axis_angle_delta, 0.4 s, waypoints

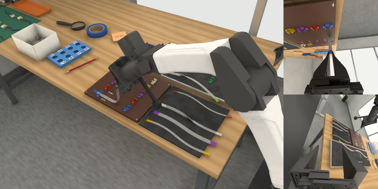R 231 -109 939, 30 80 -52, 87 0 50, 75. L 639 259 912, 74 5 -67, -6 100 1, 8. Camera 165 659 1498, 49 -51 -71, -76 -64 -7

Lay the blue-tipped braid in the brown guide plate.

right position: 0.0 0.0 0.0
left position: -3.0 -0.3 -3.8; rotation: -0.07 1.00 0.00 6.7; gripper: 0.8
